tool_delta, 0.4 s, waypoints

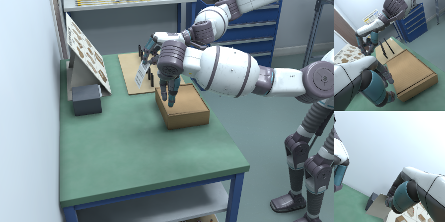R -79 574 1237, -63 76 -14, -75 -65 -13, 0, tips 21 51 151, 25 66 153, 9 56 79. L 6 638 1056, -1 100 3, 24 3 -97, 22, tips 22 -37 153, 33 -79 155, 9 -79 154. Base. Camera 1656, 0 55 84, 100 0 0

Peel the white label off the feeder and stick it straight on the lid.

R557434453489495514500t503510497i502488495m500500500 L500500500500500500499t500500500i500500500m500500500 B500500500
